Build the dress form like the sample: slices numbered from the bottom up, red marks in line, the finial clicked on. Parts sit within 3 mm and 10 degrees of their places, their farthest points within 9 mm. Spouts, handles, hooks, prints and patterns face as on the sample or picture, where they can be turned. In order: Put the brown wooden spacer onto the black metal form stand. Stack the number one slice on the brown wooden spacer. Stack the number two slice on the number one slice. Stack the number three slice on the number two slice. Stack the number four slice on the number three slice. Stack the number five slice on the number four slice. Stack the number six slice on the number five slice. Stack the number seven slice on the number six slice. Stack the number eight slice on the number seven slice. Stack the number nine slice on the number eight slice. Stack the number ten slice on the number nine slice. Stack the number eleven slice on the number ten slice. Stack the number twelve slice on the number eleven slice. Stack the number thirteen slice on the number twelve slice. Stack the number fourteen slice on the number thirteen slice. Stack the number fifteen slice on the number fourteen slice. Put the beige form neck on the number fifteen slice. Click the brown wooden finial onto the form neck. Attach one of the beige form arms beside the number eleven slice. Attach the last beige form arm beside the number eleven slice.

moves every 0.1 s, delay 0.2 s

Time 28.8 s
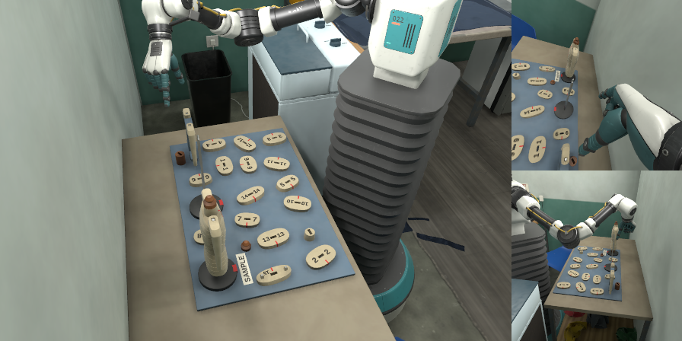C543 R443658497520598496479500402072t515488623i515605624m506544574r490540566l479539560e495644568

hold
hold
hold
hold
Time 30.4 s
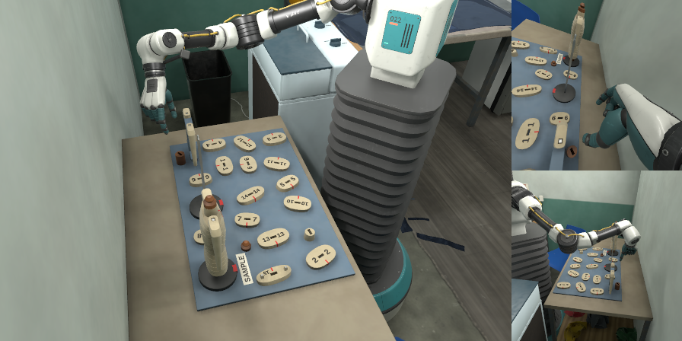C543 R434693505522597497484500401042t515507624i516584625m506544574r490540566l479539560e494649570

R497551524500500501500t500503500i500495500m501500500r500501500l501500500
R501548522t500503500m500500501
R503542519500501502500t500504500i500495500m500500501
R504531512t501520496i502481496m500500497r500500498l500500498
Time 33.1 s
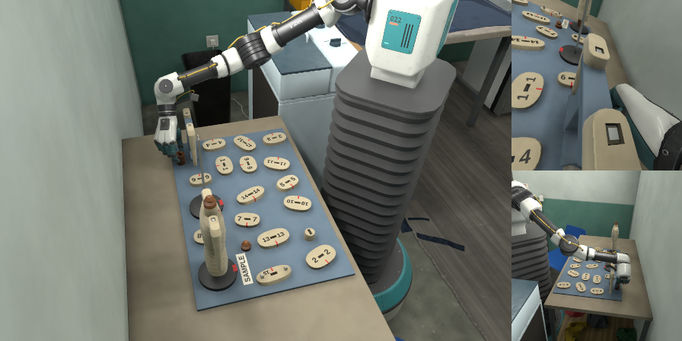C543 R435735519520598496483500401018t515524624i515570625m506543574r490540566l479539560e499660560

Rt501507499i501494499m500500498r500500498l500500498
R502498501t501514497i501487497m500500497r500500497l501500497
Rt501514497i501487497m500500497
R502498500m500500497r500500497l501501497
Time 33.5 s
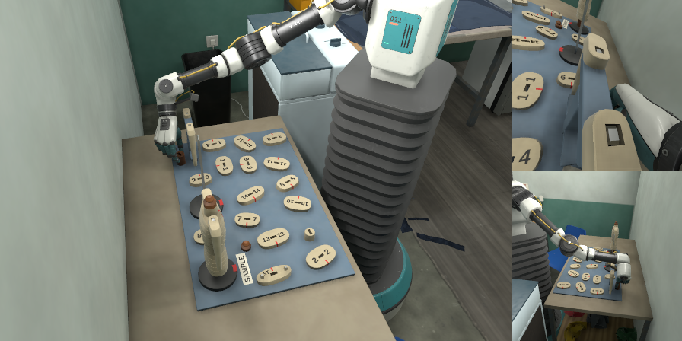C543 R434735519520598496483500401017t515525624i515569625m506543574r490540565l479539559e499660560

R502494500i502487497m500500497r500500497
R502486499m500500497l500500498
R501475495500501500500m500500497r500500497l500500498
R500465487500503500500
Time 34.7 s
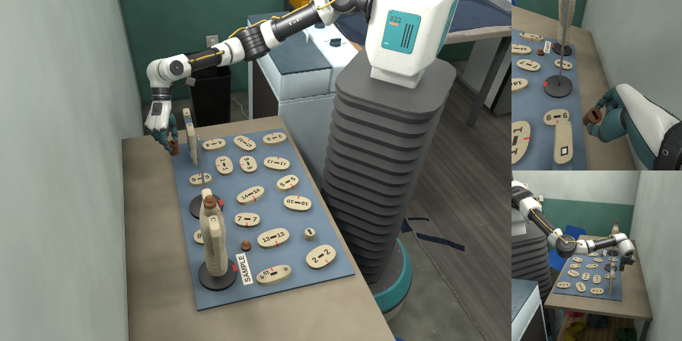C543 R435707500521598493470500405015t515526624i516568625m507544563r490542557l478541551e499658569

R520455472500508500500
R520455471500509500500
R520454470500510501500
R521454471500510500500
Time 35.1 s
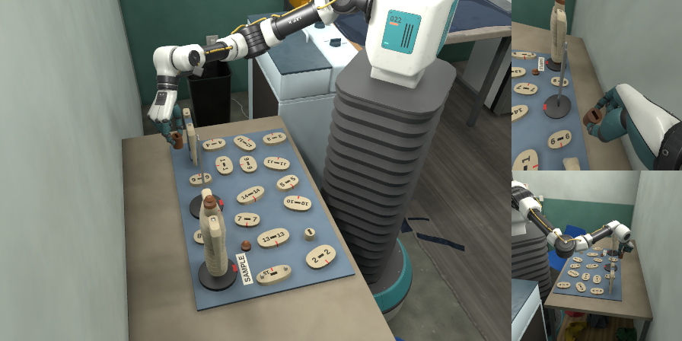C543 R442691489520598492460500408016t515526624i516568625m507545563r490542556l478542551e499657570

R523454471500510500500
R525455472500510500500
R527460473500510500500
R527466475500510500500
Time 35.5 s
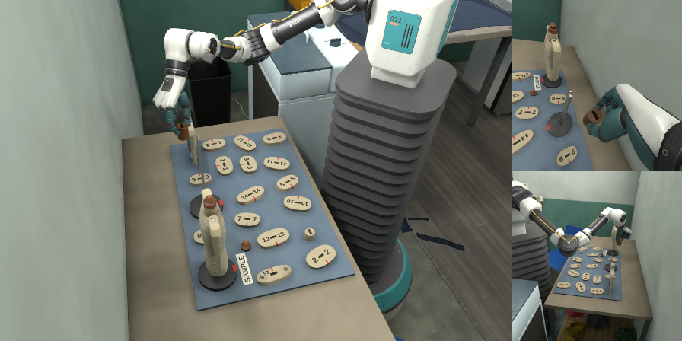C543 R450673478518598489448500415016t515526624i516568625m507545563r490542556l478542551e499659561

R523479480500508500500
R516494487500505500500
R508503494
R503504499
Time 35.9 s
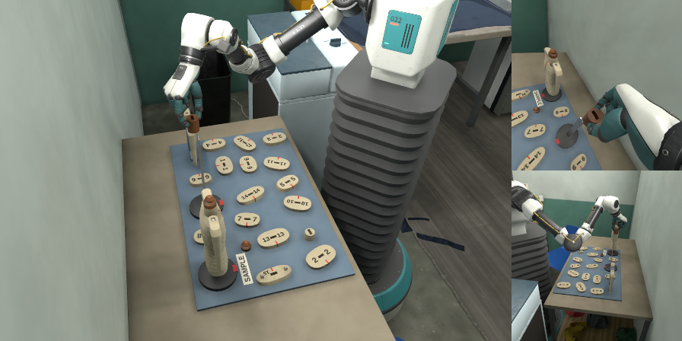C543 R459660468516598486437500422016t515526624i516568625m507545563r490542556l478542551e502664545

R501500501500500500500
hold
hold
hold
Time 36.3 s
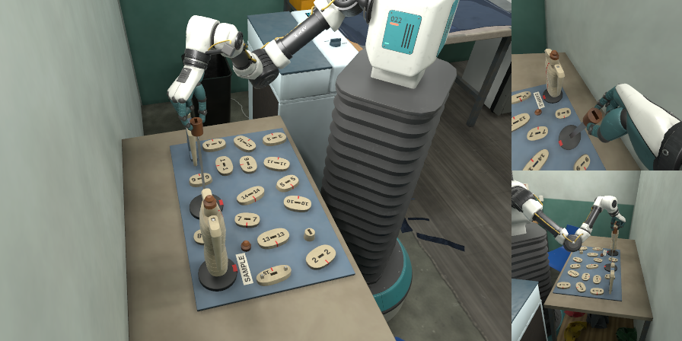C543 R461662466516598486436500424016t515526624i516568625m507545563r490542556l478542551e504666542

hold
R502499499
hold
hold
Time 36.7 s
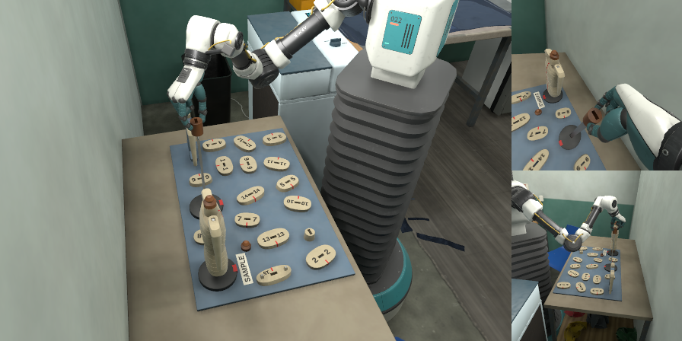C543 R461662466516598486435500424016t515526624i516568625m507545563r490542556l478542551e504666542

hold
R501499501
R501501502500499499500
R501503502
R501504501500500499500
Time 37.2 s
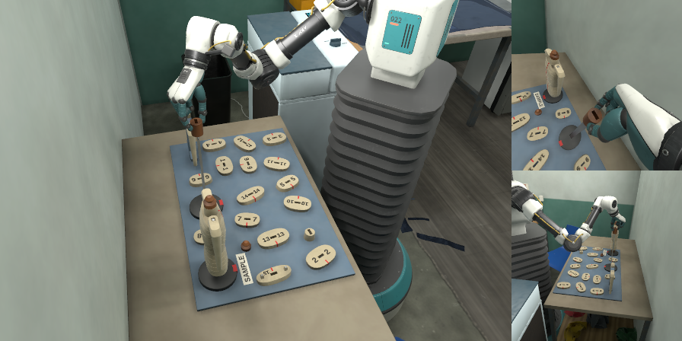C543 R461662466516598486436500423016t515526624i516568625m507545563r490542556l478542551e504666542

R501504501
R502504500
R502504500
R502505500
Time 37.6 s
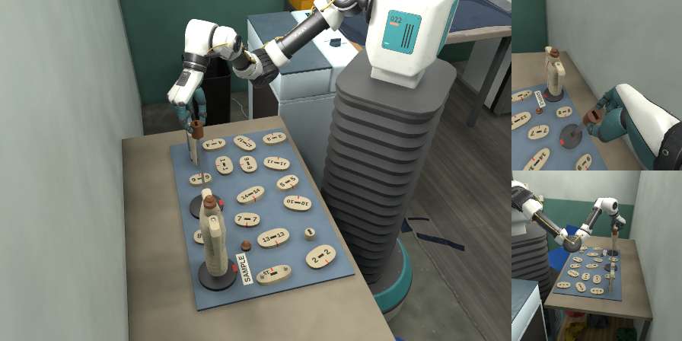C543 R461665467518598487436501423016t515526624i516568625m507545563r490542556l478542551e504666544

R501505500
R501504500
R502503500
hold
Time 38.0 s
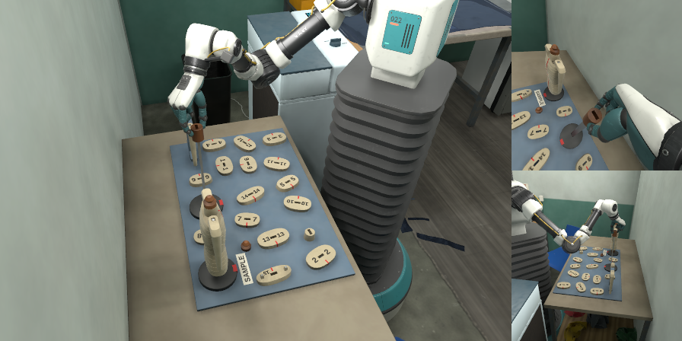C543 R461667466518598487436501423016t515526624i516568625m507545563r490542556l478542551e505668545

hold
hold
R501504500
R501509500
R501509501498500498500
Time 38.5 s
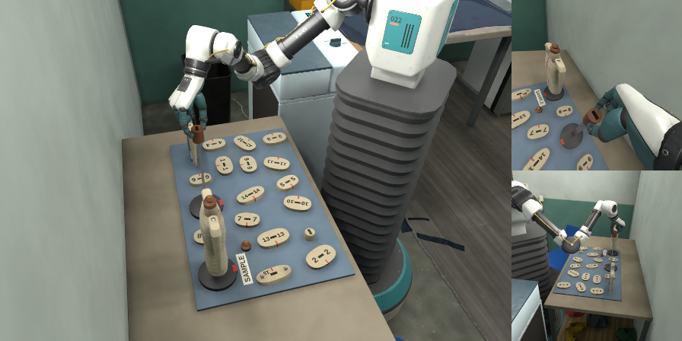C543 R461668466517598486436501423016t515526624i516568625m507545563r490542556l478542551e505668545

R501503501496500495500
R500499501494500493500
R500500501494500493500
R501509501496500496500
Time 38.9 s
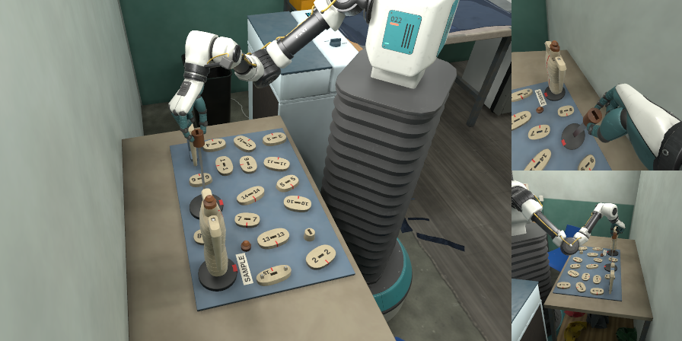C543 R461671466520597484436501423016t515526624i516568625m507545563r490542556l478542551e505668548

R501519501498500498500
R502533500
R502542499
R502549500
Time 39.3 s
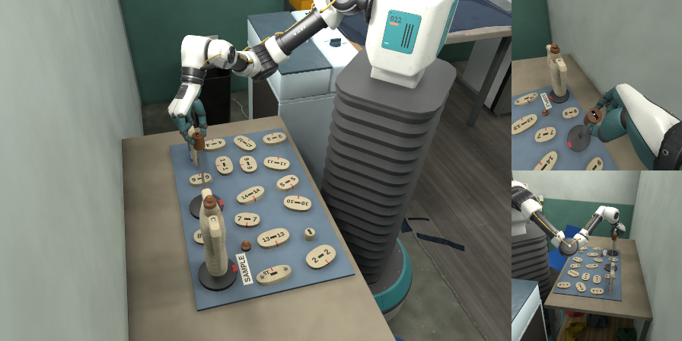C543 R461675467527594479436501423016t515526624i516568625m507545563r490542556l478542551e505668554

R501549500
R501550501
R502550500
R502550500
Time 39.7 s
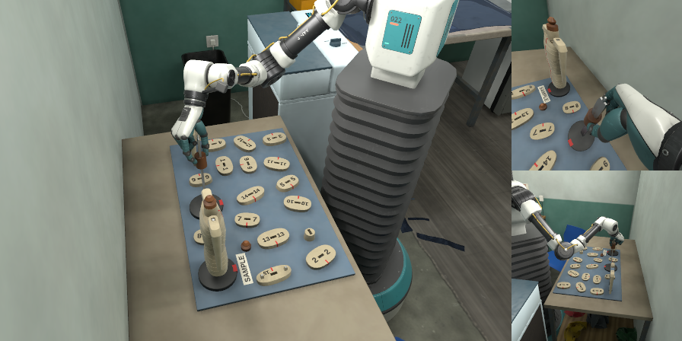C543 R461694467527594479436501423016t515526624i516568625m507545563r490542556l478542551e511674556

R501549500
R501547500
R502542500
R502533500
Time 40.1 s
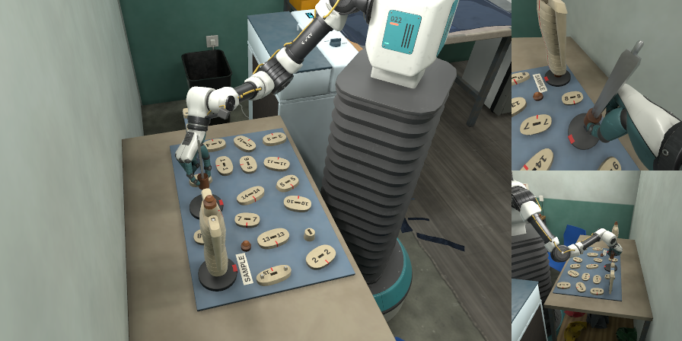C543 R461714467527594479436501423016t515526624i516568625m507545563r490542556l478542551e518680554

R501523500
R501514500
R501509500
hold
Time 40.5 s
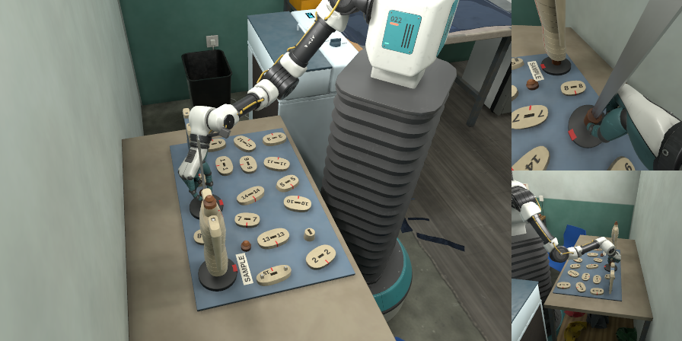C543 R461729467527594479436501423016t515526624i516568625m507545563r490542556l478542551e521683551

hold
hold
Rt500507499i500494499
R501497500t500499500i500499500
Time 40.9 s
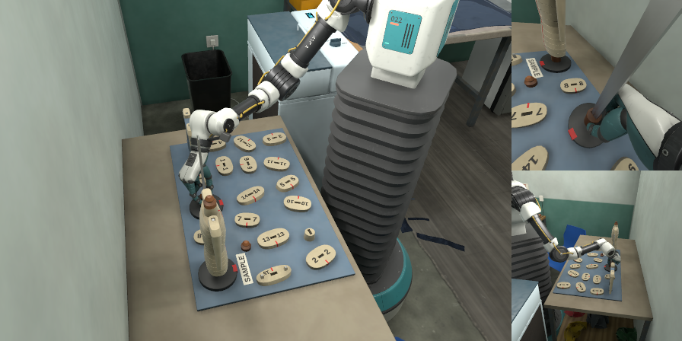C543 R461731466527594479436501423016t515526624i516568625m507545563r490542556l478542551e522683550

R498492503t500498500i500502500
R495488507500501500500t500500499i501500500
R494486512500506501500t500499500i500502500
R496487516501511501500t500496500i500504500
R501491517501515501500t500483500i500517500m500499505r500500503l501498502
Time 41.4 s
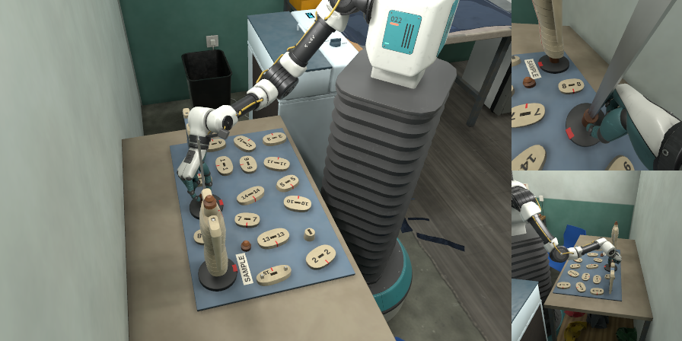C543 R459729468527594478435501424018t515525624i516569625m507545563r490542556l478542551e521682552

R505494517501517501500t500472500i500528500m500498507r500499504l500499502
R508498515500518500500t500471499i500526500m500499508r500498507l501498505
R509499514500519500500t500480499i500517499m500500506r500499504l500500504
R510500513501520500500i500507499m500500504r500500503l500499503
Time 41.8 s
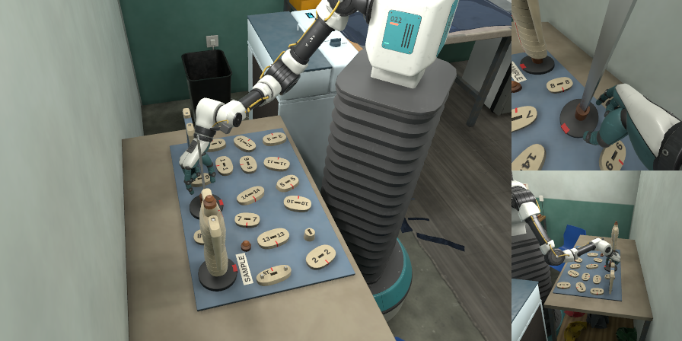C543 R459726475520595475421501439049t515504625i515592626m507544568r490542559l478541553e523683560

R511500513501520501500m500500503r500500502l500500502
R510500514501520501500r500500502
R510500515500520500500r500500502l501500502
R509499515500520500500r500500502
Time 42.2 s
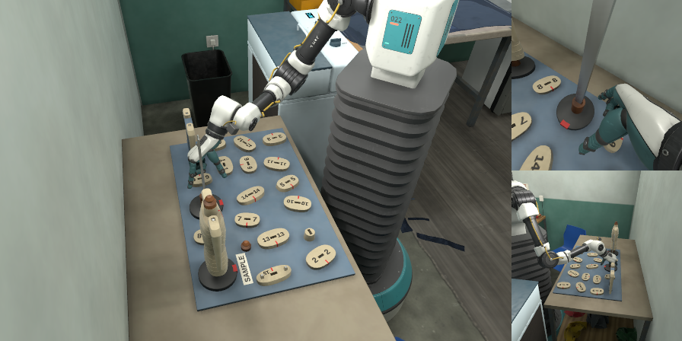C543 R462727480512595471407500462069t515490624i515602625m507544574r490541564l478540557e530687565

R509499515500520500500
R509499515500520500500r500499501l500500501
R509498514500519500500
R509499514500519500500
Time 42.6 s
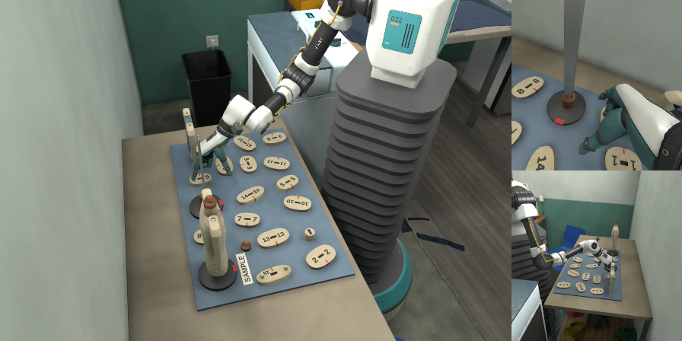C543 R465727486504595468401500489069t515489624i515602625m507544574r490541566l479540559e538690567

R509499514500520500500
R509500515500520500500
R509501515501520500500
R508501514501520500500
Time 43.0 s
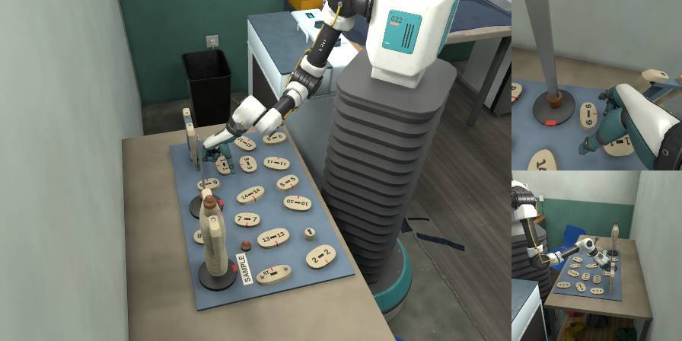C543 R468727492495595468401501516069t515489624i515602625m507544574r490540566l479539559e544692567

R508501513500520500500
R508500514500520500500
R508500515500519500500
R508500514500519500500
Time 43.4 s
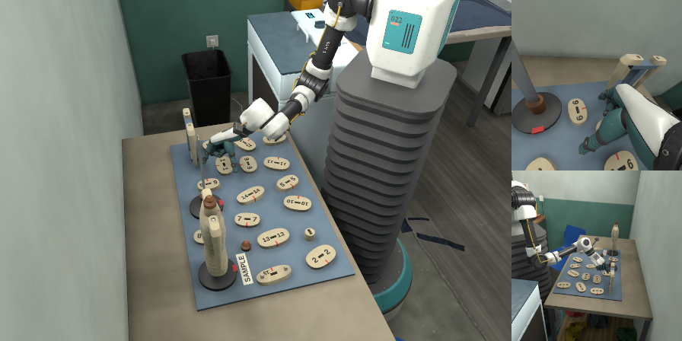C543 R471727498486595470410501543069t515489624i515602625m507544574r490540566l479539559e550694564

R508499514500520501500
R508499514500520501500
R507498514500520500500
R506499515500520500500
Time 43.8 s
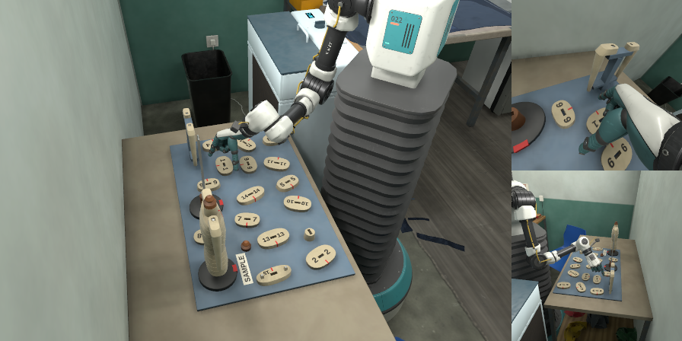C543 R473727505478594475425500566069t515489624i515602625m507544574r490540566l479539559e554695562

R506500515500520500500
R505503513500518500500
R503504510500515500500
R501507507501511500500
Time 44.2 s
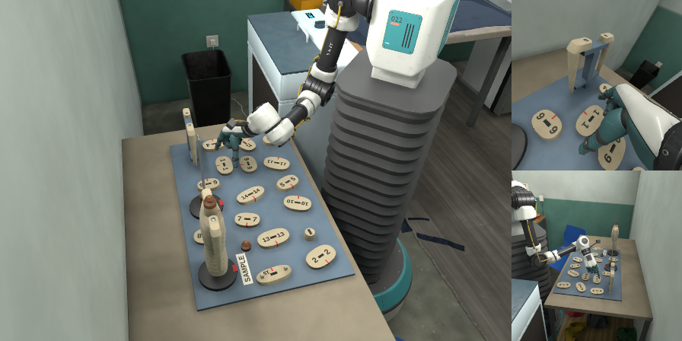C543 R475728510473594480442501582069t515489624i515602625m507544574r490540566l479539559e555696559

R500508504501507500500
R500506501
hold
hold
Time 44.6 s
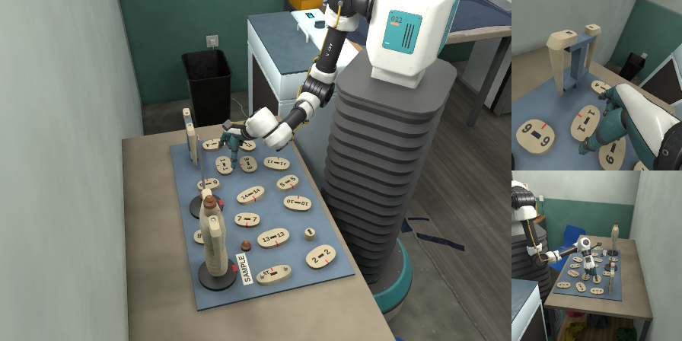C543 R476731514470594486457500590069t515489624i515602625m507544574r490540566l479539559e554696558

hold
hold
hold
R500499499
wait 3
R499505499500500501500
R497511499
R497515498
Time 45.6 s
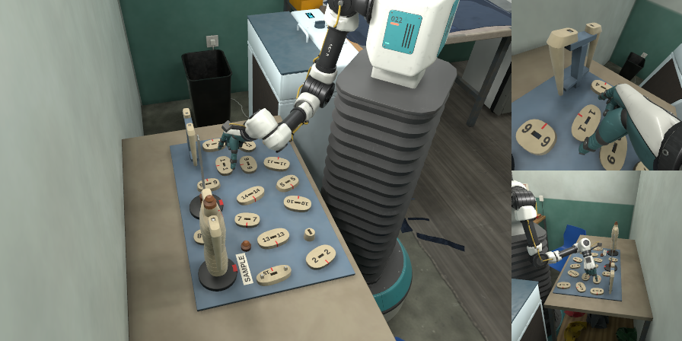C543 R475732514470594485457500590069t515489624i515602625m507544574r490540566l479539559e554696557

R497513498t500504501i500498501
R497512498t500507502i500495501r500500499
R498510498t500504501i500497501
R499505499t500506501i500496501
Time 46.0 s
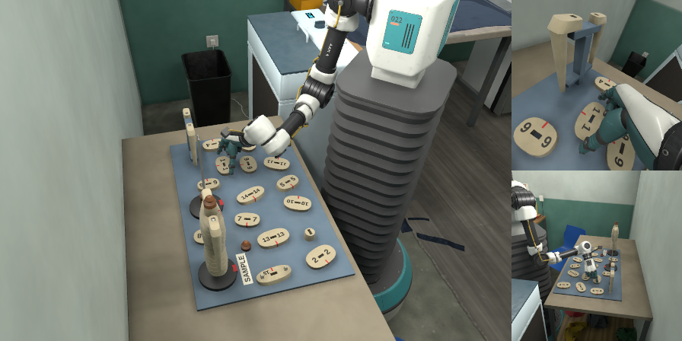C543 R474738513469594485457500590066t515492624i515601625m507544574r490540566l479539559e554696556

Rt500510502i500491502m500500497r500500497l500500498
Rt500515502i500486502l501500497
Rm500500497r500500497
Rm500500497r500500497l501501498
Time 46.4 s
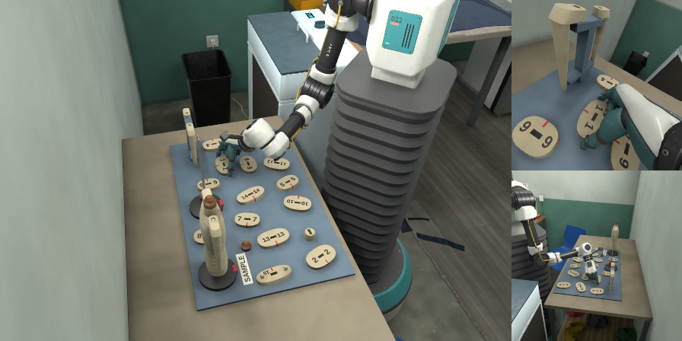C543 R473740513469594485457500590060t515496625i515598626m507544572r490540564l478540558e553696556

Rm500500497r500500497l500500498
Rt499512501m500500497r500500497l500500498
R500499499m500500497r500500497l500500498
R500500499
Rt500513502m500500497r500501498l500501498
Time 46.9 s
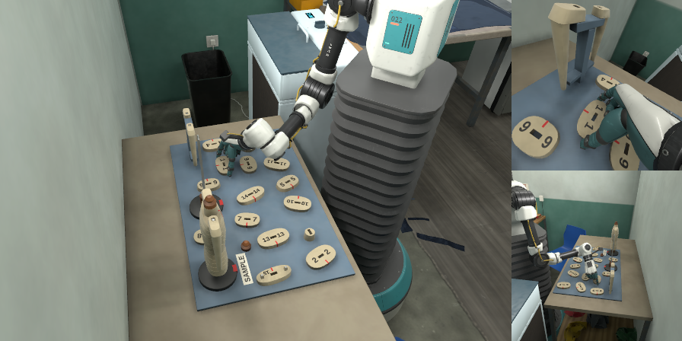C543 R473740513469594485457500590059t515497625i515597626m507544568r490540560l479540555e553696556

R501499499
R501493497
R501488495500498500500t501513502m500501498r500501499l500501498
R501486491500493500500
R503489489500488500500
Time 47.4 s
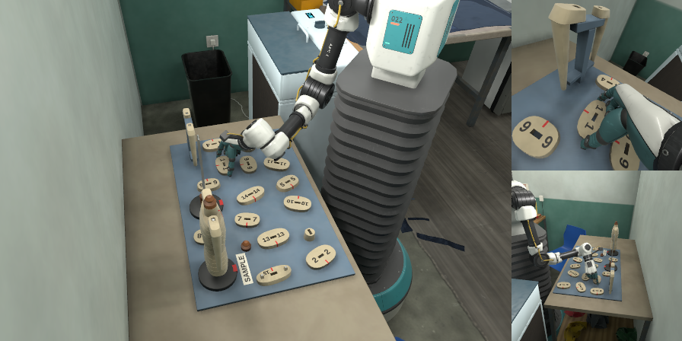C543 R473739513469594485457500590059t515497625i515597626m507544565r490541558l478541553e553696556

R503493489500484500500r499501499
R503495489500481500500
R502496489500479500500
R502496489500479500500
